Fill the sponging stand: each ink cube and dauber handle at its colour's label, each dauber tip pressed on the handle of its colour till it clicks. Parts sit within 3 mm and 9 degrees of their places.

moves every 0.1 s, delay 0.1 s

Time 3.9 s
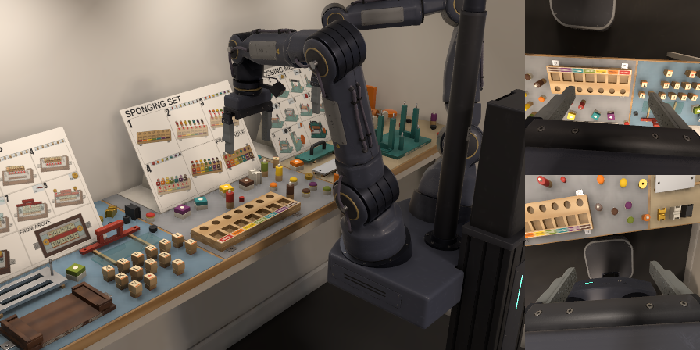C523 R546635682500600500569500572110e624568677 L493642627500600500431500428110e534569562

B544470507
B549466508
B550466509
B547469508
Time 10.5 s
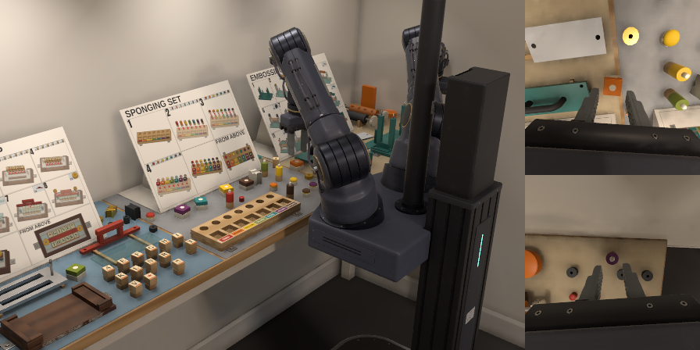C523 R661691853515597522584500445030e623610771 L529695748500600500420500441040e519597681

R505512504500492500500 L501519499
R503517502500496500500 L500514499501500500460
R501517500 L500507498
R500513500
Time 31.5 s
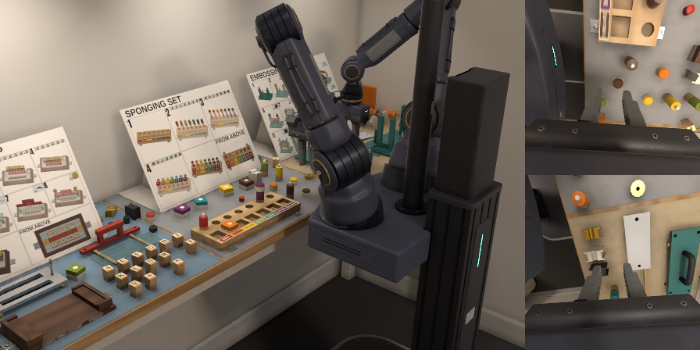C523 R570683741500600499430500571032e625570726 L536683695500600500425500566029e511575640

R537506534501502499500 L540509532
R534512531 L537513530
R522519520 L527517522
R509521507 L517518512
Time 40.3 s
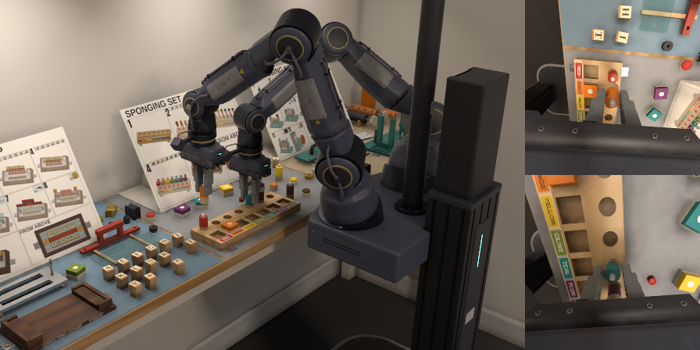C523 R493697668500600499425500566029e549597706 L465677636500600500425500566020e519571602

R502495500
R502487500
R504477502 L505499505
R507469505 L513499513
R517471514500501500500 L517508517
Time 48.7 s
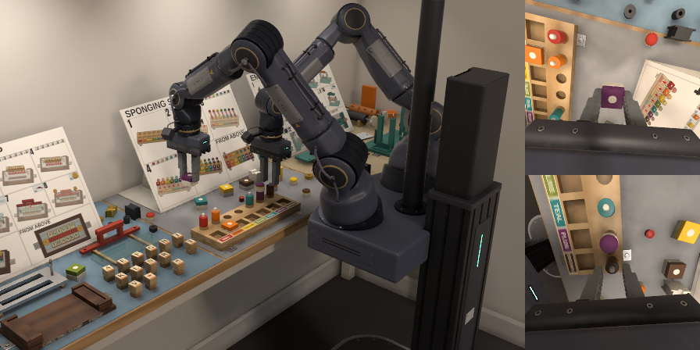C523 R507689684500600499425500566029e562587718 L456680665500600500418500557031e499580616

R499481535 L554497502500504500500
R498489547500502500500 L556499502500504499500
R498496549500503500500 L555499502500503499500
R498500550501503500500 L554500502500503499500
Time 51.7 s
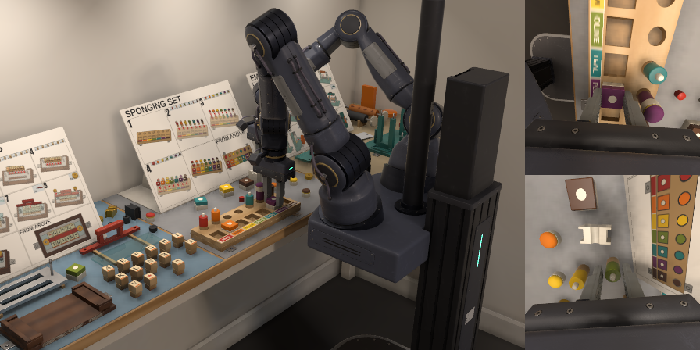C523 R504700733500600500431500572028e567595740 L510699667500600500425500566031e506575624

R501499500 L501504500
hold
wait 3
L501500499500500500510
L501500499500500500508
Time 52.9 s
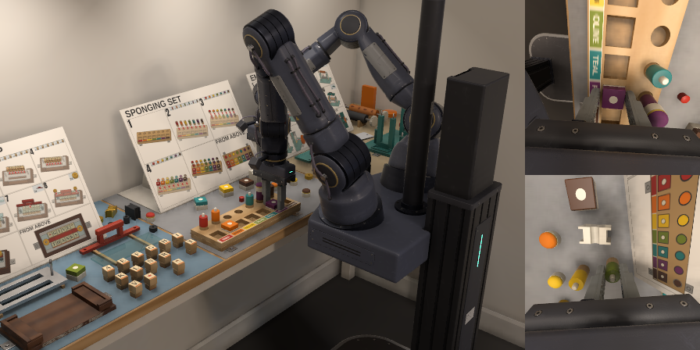C523 R504700733500600500431500573021e566595740 L510701667500600500425500566039e505576626

R501487500 L501486500
R501476499 L500477500
R501467499 L500468500
R499460495 L493462499
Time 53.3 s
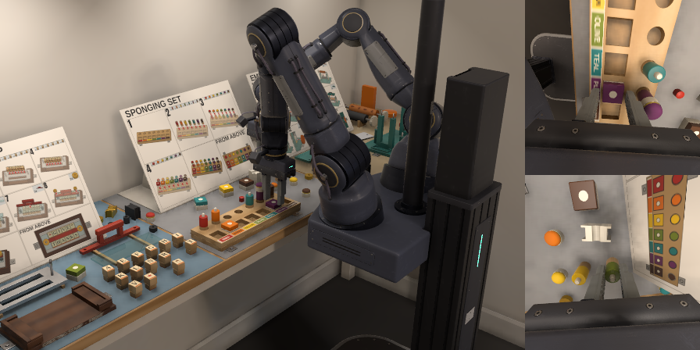C523 R504696733500600500431500573021e568593739 L510696667500600500425500566039e508574621

R497457486 L481460497
R495462474 L467466496
R491472462500499500500 L456476495
R489485453500498500500 L451486494500500500494
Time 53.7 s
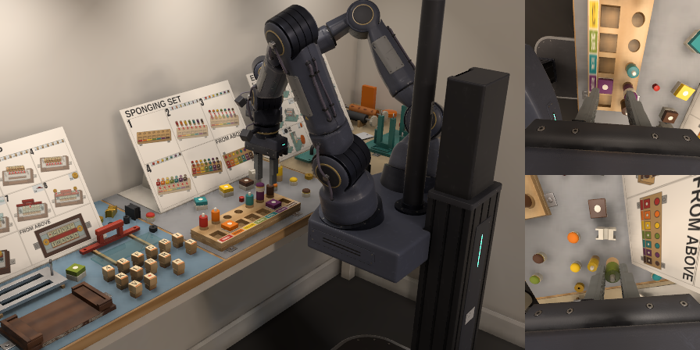C523 R502679728500600500431500573021e573587735 L502681666500600500425500566039e517571609

R488494449500498500500 L448492494
R488498448500498500500 L447495494
R489499449499498500500 L449498494
R489499448499498500500 L448499494
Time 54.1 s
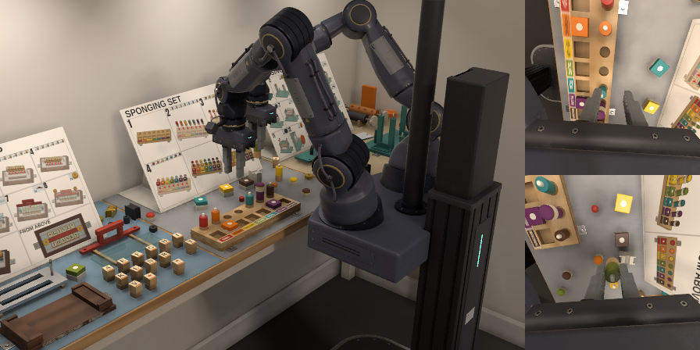C523 R497675707500600501429500571021e567586726 L480676664501600500425500566033e513572609

R488500448500498501500 L448499494
R488500449500498501500e480509475 L448500494
R489499449500498500500e480511475 L448502494
R489501449500498500500 L448505494
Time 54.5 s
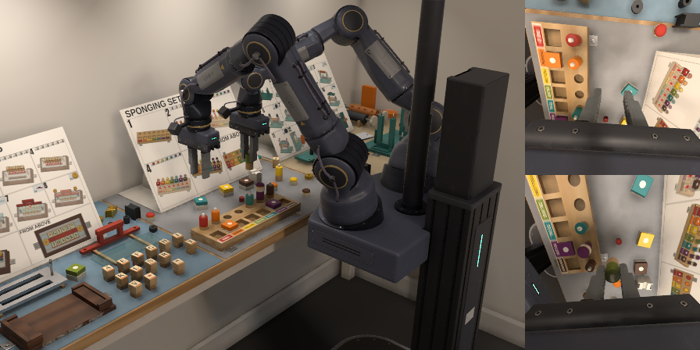C523 R492675685500600500427500569021e559588715 L458676661501600500425500566033e504577612

R489505450500498500500 L449508494
R490515455 L452515494
R493528467499499501500 L458523495
R496535480 L468528497
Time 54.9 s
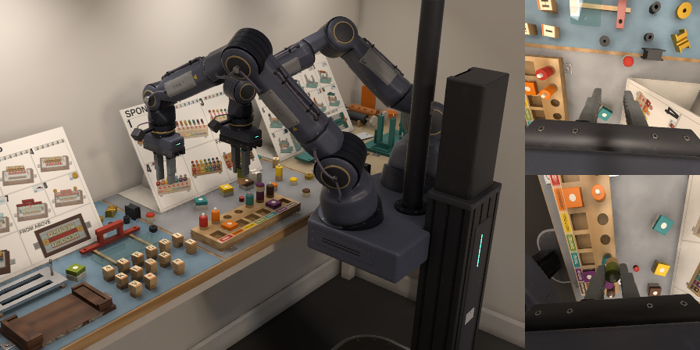C523 R487678665501600501425500567021e551594703 L436680658501600500425501566033e492586616

R499530492 L483526499
R502521498 L494519500
R502509501 L500508501
hold
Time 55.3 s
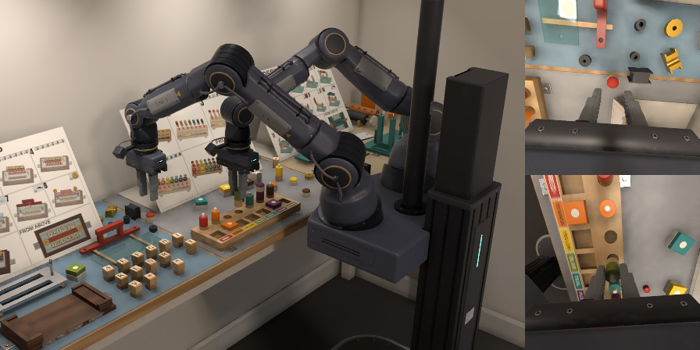C523 R486691659500600500425500566021e546600699 L427691657501600500425500566033e484594619

R501499500
L501499500
hold
hold
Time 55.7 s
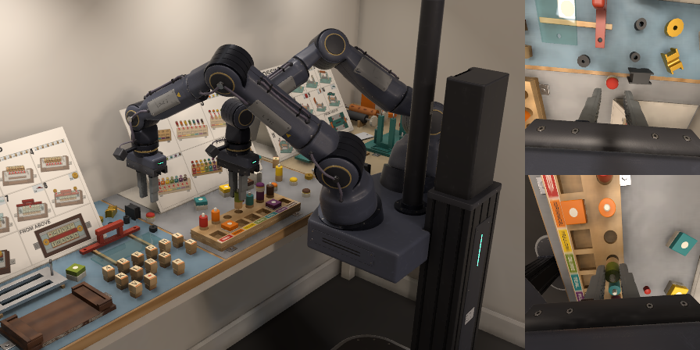C523 R486691659500600500425500566021e546600699 L427692658500600500425500566033e484594619

L502498500
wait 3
R501502501501500500500 L502510500
R502505501 L502521501
R502508501 L501527500
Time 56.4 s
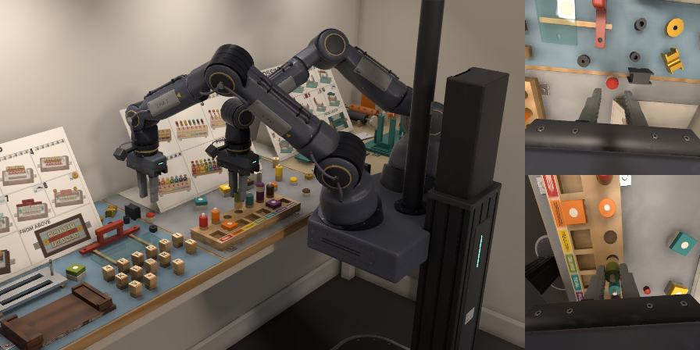C523 R486692659500600500425500566021e546600699 L427693658500600500425500566033e483595620

R501510501 L501525500
R501511500 L502522500
R502509500 L502516500
R502505500 L501508500
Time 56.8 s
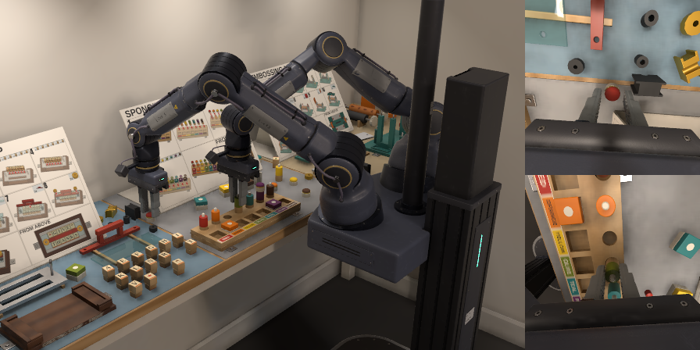C523 R486696660500600501425500566021e545602698 L427704658500600500425500566033e479599621

hold
L501499500
L501499500500500501467
hold
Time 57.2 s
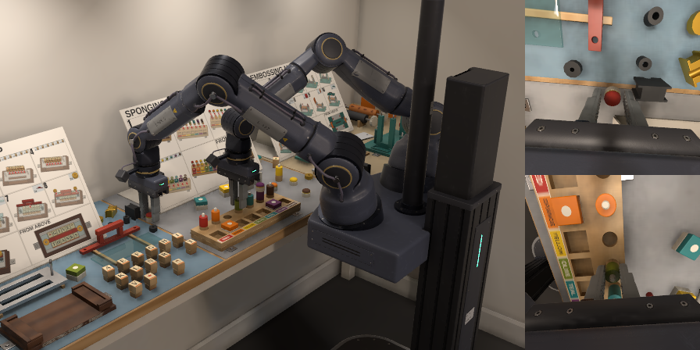C523 R486697660500600501425500566021e544603698 L427706658500600500425500566033e479601622

hold
hold
hold
hold
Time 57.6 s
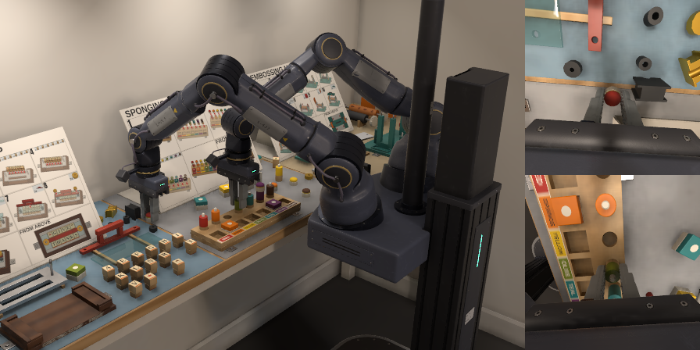C523 R486697660500600501425500566021e544603698 L427706658499600500425500566024e479600622

hold
hold
R501499500500500500510
R501499500500500500508
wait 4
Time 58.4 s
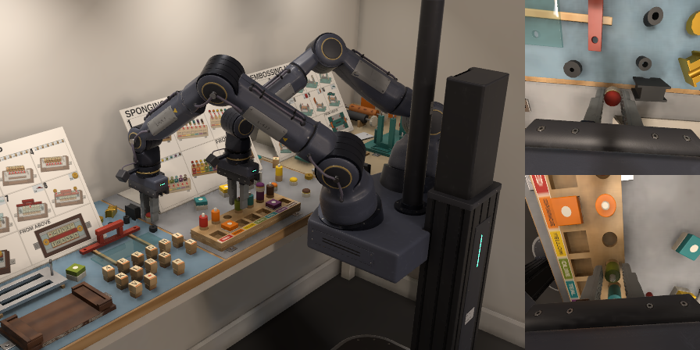C523 R486697660500600501425500566029e544603698 L427706658499600500425500566024e479600622

R501495500 L502495500
R501487500 L502487500
R503478503 L502477499
R506471509 L504469498
R510472521 L509466493
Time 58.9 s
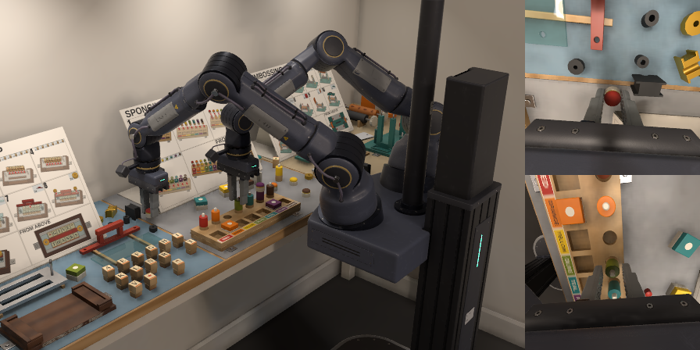C523 R486693660500600500425500566029e546600699 L427702657499600500425499566024e481598621

R516479534500501500500 L517464487
R521487543 L526471480
R523491549500502500500 L536484474
R522495548500502500500 L542496473
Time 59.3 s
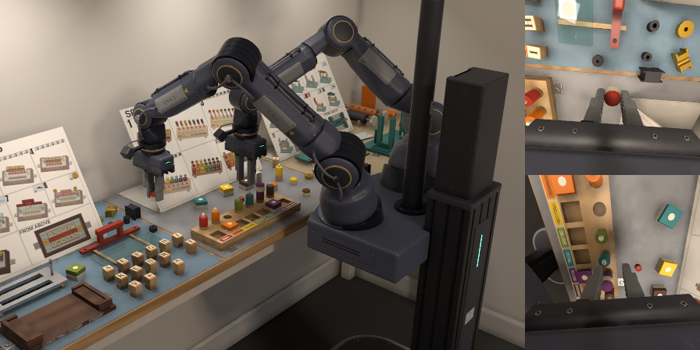C523 R492684673500600501426500567029e554592708 L433688652499600500425499566024e490588615

R523497550500502500500 L546499474
R523499549500502500500 L546499476
R523500550500502500500 L546499478
R522501548500502500500 L540499482
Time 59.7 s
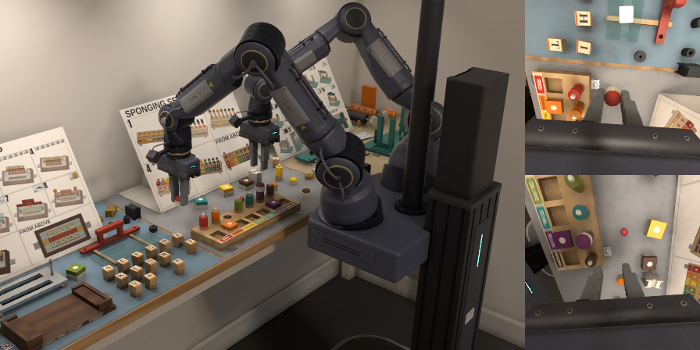C523 R501683693500600500428500569029e564586721 L451687642499600500425499566024e502579607

R523503549500502500500 L531499486
R523507548500502499500 L519499491
R521511546500502499500 L509499496
R517515538500502500500
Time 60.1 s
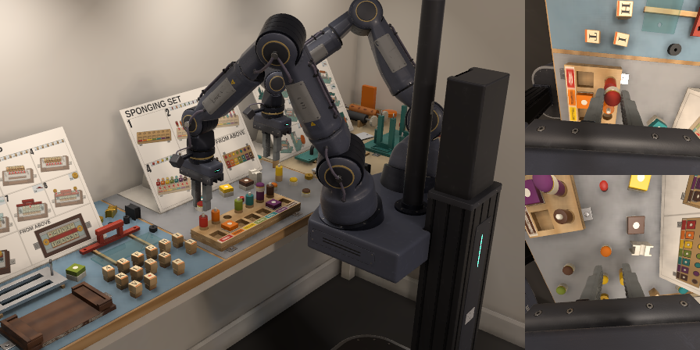C523 R510684714500600500430500571029e574584731 L464687636499600500425499566024e511574604

R512518523
R507515512
hold
R501501500
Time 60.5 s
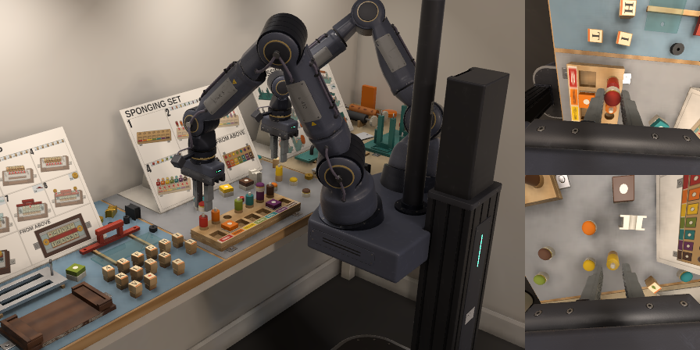C523 R515691725500600500431500572029e576585737 L465687635500600500425500566024e512574603

hold
hold
R502510500 L501503500499500500500
R502519499501501500500 L501506500
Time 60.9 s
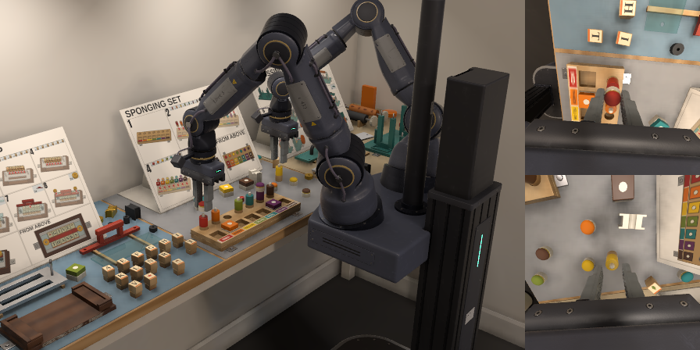C523 R514692725500600500431500572029e576585737 L465687635499600500425500566024e512574603

R502522500 L501509500
R501517500500500500471 L502510500
R501510500 L502511500
L502511500
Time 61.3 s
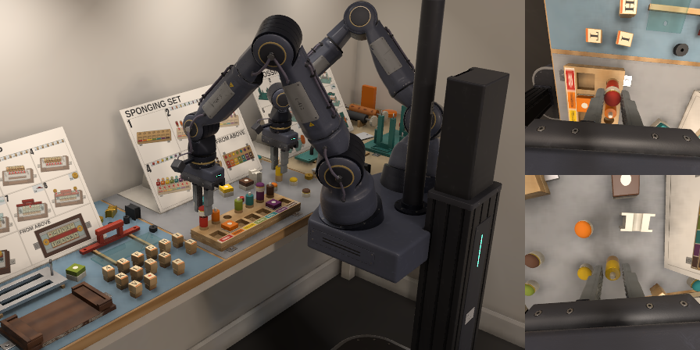C523 R515700725500600500431500573028e572589737 L465691636499600499425500566024e509575604

R500500500 L502510499
hold
L502503499
L502501499
L502500500
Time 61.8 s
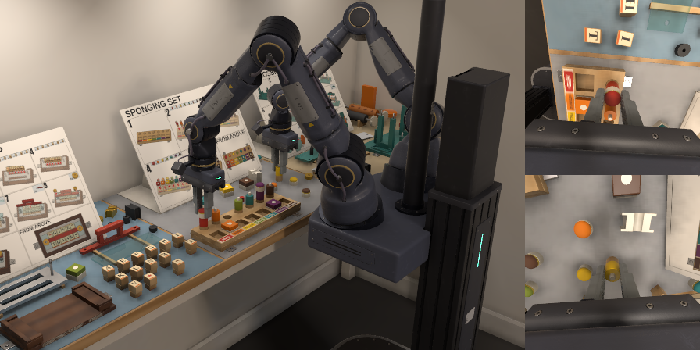C523 R515700725500600500431500573021e571589737 L465692636499600499425500566024e508576605

hold
hold
L501500499500500500510
L501500499500500500508
hold
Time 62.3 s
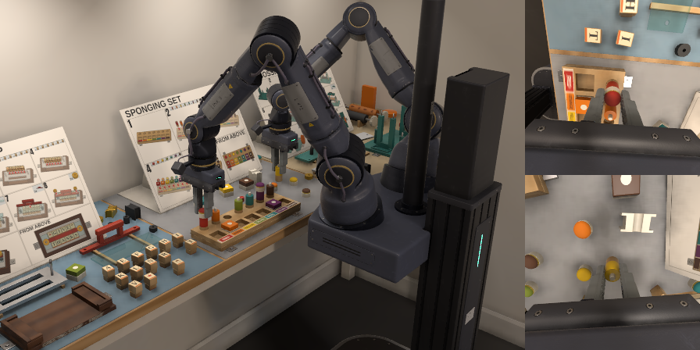C523 R515700725500600500431500573021e571589737 L465692636499600499425500566025e508576605

L501500500
R501499500 L501498500
R501492500 L501491500
R501483500 L501482500500499500500
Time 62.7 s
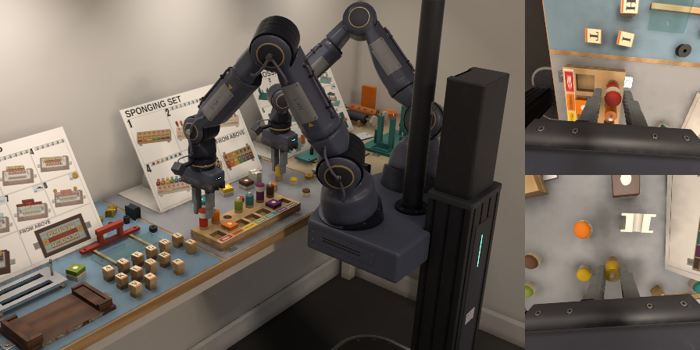C523 R515700725500600500431500573021e571589737 L465692635500600499425500566032e508576605

R502472500 L498473498500497500500
R501465498 L492469494500496500500
R497461489 L479474486500495500500
R492461477 L466481479500495500508
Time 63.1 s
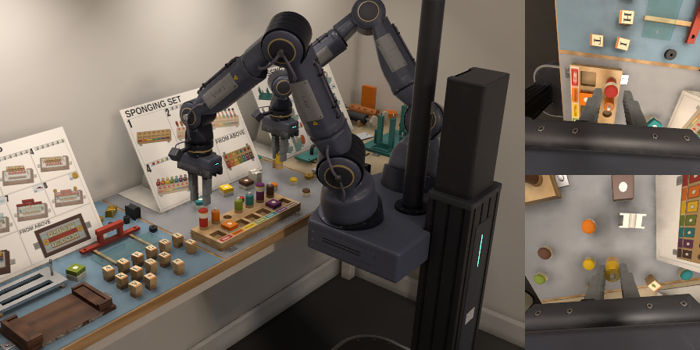C523 R515688725500600500431500573021e577585736 L462681634499600499422500563032e514573603

R487470466 L459489474500495499500
R483479457500499500500e487499485 L457493472500495500500
R482488452500498500500 L456496472500494500500
R482492451500497500500 L456497473500494500500
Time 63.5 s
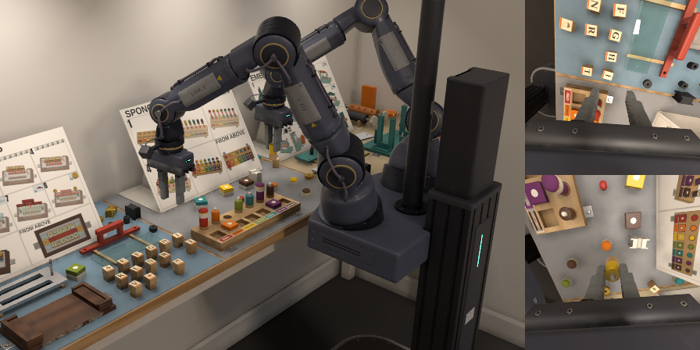C523 R509677709500600500431500572021e576582730 L445677623500600499418500557040e509576603

R482496452 L457499473500495500500
R482498452500498500500 L458501473500495501500
R483500452500498501500 L458503473500494501500
R482501452500497501500 L458506474500494501500
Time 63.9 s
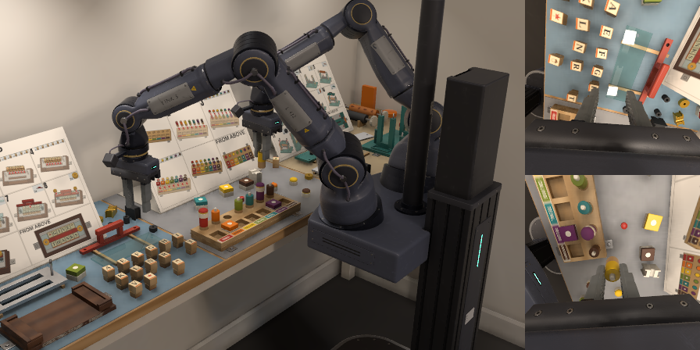C523 R501675689501600501428500570021e566584720 L426677612501600500414501550040e498583603

R482503452 L459512474500495501500
R483506455499498500500 L464517477500495501500
R488509466 L476520485500496500500
R493510479500499501500 L489518493500497500500
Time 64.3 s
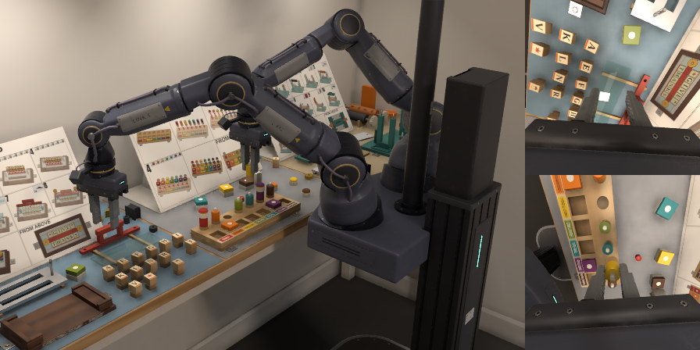C523 R493678670501600501426500567021e556589708 L410683601501600500410501543040e485596602

R498506490500499501500 L497511498
hold
hold
hold
hold
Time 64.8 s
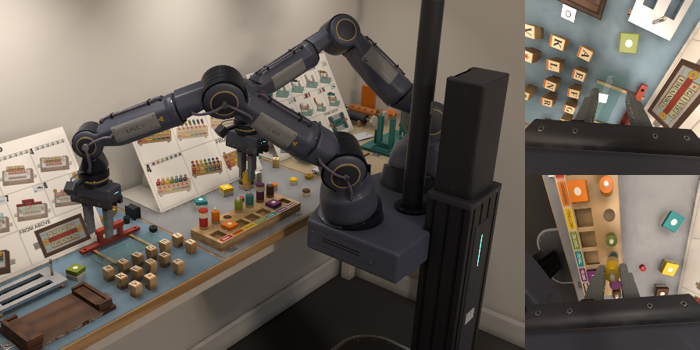C523 R492680666500600501425500567021e553592704 L408687600501600500409501542040e481601601

hold
hold
R502500501
hold
R501499501
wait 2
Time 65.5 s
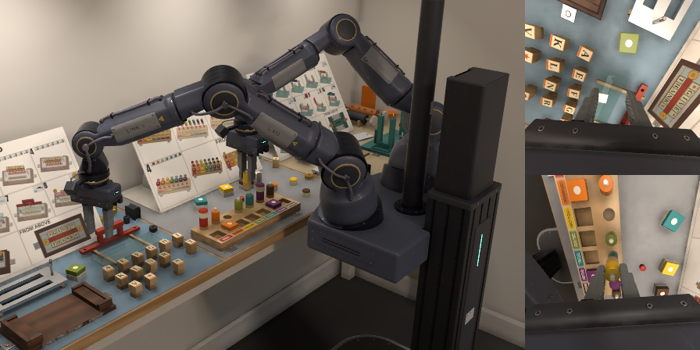C523 R492680666500600501425500567021e553592705 L408687600501600500409501542040e481601601

B500504500
B500516500
B500532500
B500542501
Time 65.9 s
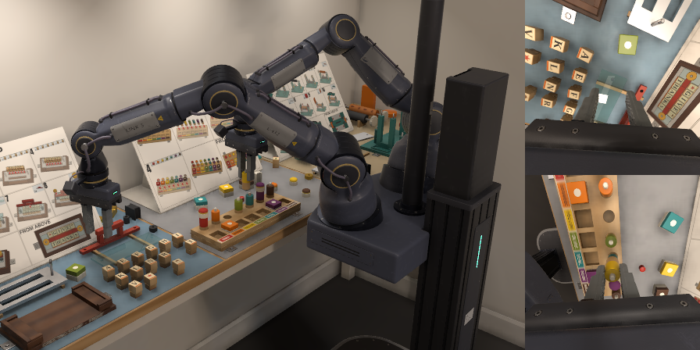C523 R490680665500600500426500567021e552592703 L406687599500600500409500542040e479601599

B500541501
B500530500
hold
L504495504499500501500
